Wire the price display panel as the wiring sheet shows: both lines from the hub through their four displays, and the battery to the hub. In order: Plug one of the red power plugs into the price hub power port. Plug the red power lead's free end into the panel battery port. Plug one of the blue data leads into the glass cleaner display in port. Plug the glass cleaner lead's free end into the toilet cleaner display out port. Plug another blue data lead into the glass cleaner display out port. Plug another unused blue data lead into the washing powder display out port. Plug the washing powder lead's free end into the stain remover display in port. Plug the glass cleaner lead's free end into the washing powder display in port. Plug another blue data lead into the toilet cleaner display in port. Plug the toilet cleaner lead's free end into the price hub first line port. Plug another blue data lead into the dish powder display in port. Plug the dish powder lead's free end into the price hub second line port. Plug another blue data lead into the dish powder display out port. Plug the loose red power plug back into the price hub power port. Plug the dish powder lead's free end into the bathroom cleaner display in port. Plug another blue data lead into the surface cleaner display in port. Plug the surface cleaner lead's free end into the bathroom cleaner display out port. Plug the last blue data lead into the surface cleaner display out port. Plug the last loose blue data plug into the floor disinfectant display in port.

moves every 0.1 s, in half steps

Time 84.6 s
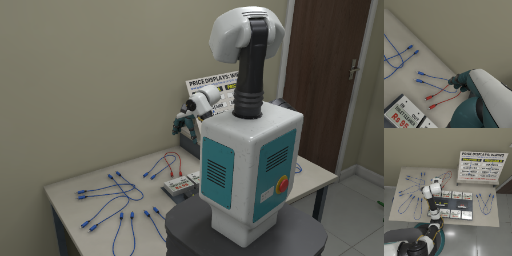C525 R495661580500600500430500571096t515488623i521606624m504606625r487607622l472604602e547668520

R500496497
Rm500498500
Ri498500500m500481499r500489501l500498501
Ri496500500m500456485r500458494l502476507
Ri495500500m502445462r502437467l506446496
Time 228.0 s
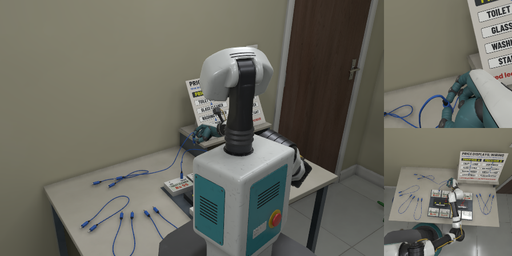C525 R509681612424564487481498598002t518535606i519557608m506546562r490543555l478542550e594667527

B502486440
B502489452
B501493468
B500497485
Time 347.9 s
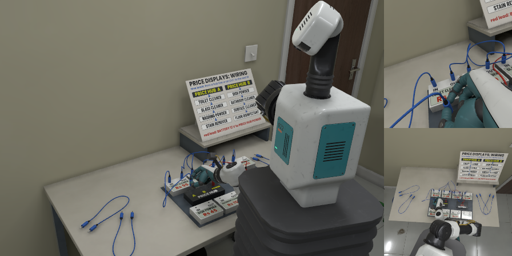C525 R501702559423564498496498600002t518534606i518557608m507545562r490543556l478542551e612654556

R499522507
R500520503498500499500
R501518498
R500514497
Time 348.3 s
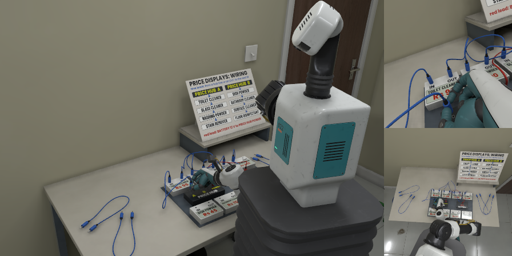C525 R501707561423564497497500600002t518534606i518557607m507545562r490543556l478542551e611655556

R500510497
R498506499
R498506499
R497506498
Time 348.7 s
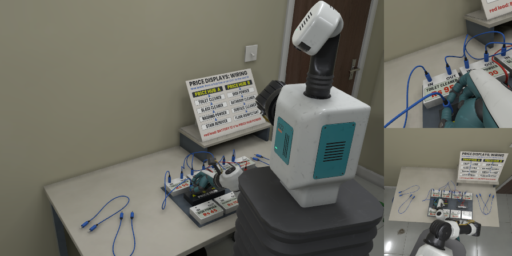C525 R501710561423564497497500600002t518534606i518557607m507545562r490543556l478542551e611656556

hold
Rt500506498
Ri501494497
hold
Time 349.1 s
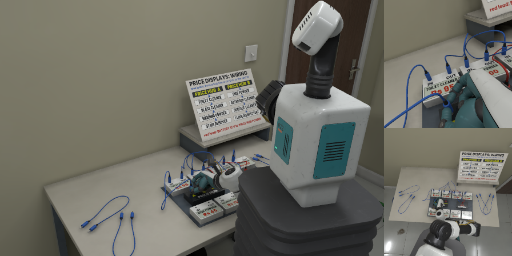C525 R501710561423564497497500600002t518534607i518557607m507545562r490543556l478542551e610656555

hold
hold
hold
hold
R500498497499500492500t500507497i501493496m500500501
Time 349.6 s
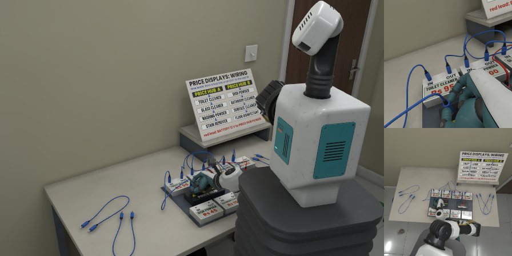C525 R501710561423564497497500600002t517534607i518557608m507545562r490543556l478542551e610656555

R501500498499500482500t501511495i502489494m500499501r500499501l500500501
R498502499499500479500t501513494i503487493
R500506497500500480500t501514493i503486492
R500510497t502517491i504484490r500501499l500500499
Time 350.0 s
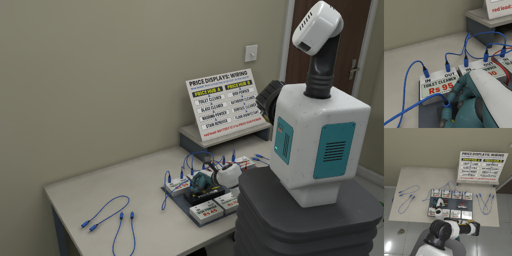C525 R501711561431572497497502600001t517535607i518557608m507545563r490542557l478542552e609657555

R501512496t502519488i504482487
R501516496t503522486i505480485m500501499
R502522497t503524484i505478484
R501526498t503526482i505476482
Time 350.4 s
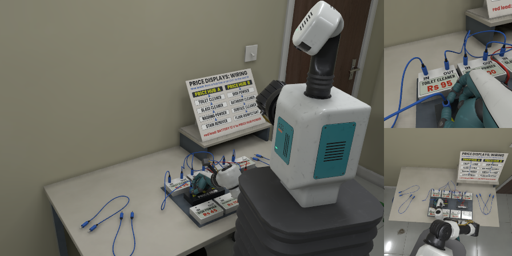C525 R502713561433574497497501600002t518535606i519557607m507545563r490543556l478542551e609658554

R500528497t503526481i506477483
R498524496500500497500i505477484
Rl501500500
hold
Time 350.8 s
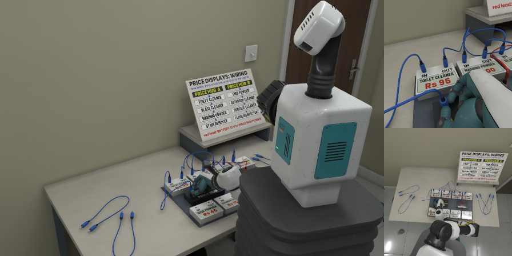C525 R503715561434575497496501600001t520535606i519557606m507545562r490543556l478542550e609658554

R494516495
hold
R492514497
R494508498
R494500498
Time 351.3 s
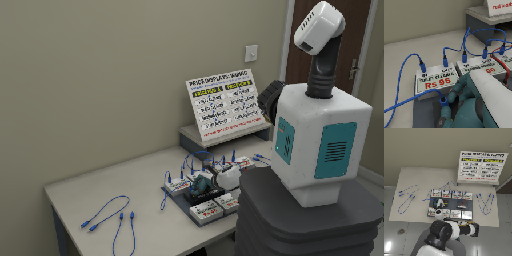C525 R503715561434575497496501600001t520535606i519557606m507545562r490543556l479542550e609658554

R491496498
R491494498
hold
R491494495t501520486i504481487
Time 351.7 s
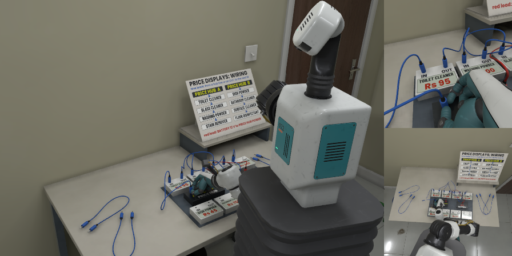C525 R503714561434575497497501600001t519536607i518557608m507545562r490543556l478542550e609658554

Rt500507496i501493496
Rt500499500i500501500
Rt501497500i500503500
Rt501494500i499505500
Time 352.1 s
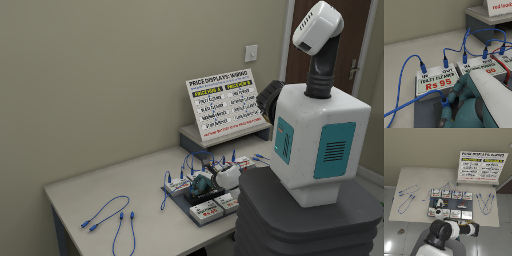C525 R502714561434575497497501600003t518534607i518558608m507545562r490543556l478542550e609658554

R497496498t500493501i499507500m500499505r500498503l501498502
Rt499496500m500499506r500499503l500498505
Rt499499500i500502500m500500506r500498506l500499504
R501496498t499501499m500500506r500499504l500499506
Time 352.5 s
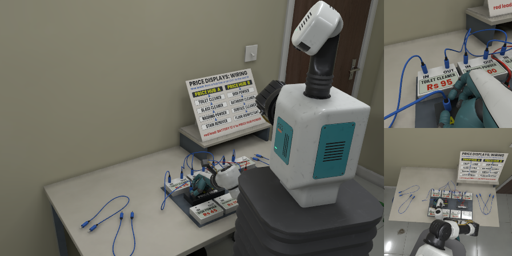C525 R502714561434575497497501600011t518529607i518565608m507545568r490542560l478540554e609658554

R506488499m500499505
R512480497m500499504r500500502l500499504
R522468497r500500502
R527462498r500500502
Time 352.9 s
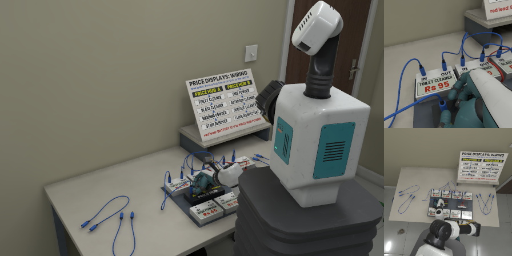C525 R505710561434575497497501600009t518530606i518564608m507544574r490541563l478539559e611655556

R518472499r500500502
hold
hold
Rr500499501
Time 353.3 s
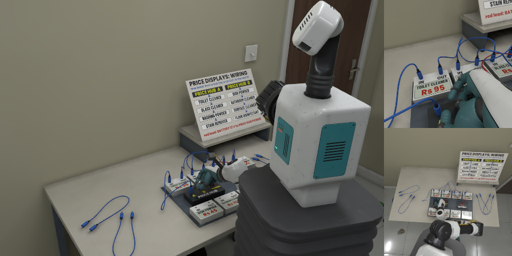C525 R507707561434575497497501600009t518530606i518564608m507544574r490541565l478539560e613652558

hold
R495500496
R488506499
R481512498
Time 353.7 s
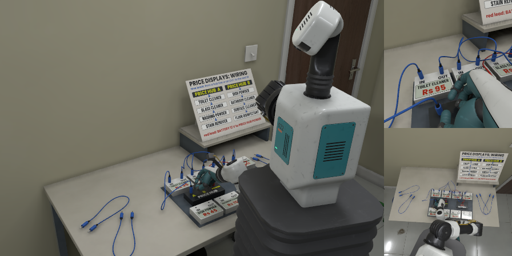C525 R506707561434575497497501600009t518530606i518564608m507544574r490540566l478539560e612653558

R480514497
R480514497
R481514498
R484508498
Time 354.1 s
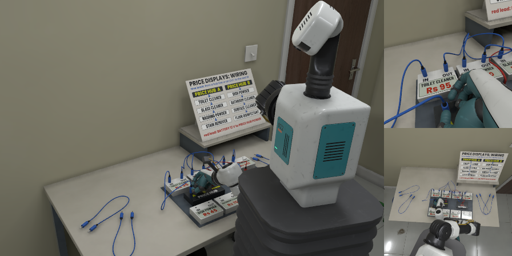C525 R503711561434575497497501600009t518530606i518564608m507544574r490540566l478539560e609657556

R491504498
hold
hold
Rt500505500i500495500
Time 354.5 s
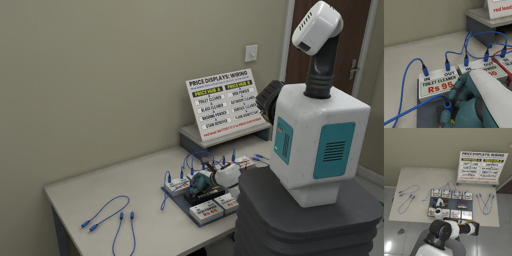C525 R501712561434575497497501600009t518530606i518564608m507544574r490540566l478539560e608658555

hold
Ri501495500
Rt500497500i501495500
Ri501495500
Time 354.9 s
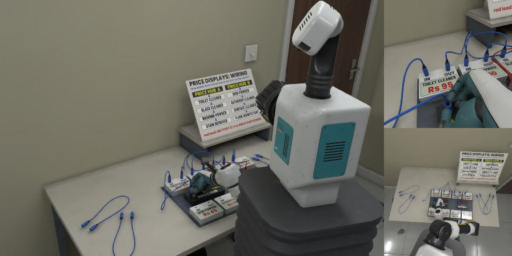C525 R501712561434575497497501600004t517532606i519558608m507544574r490540566l478539560e608658555

Rt500499500i500500499
Rt500505498i500497497m500500499r500501499l501501499
Rt501510496i501493495m500500497r500500497l501501497
Rt501511495i502490495
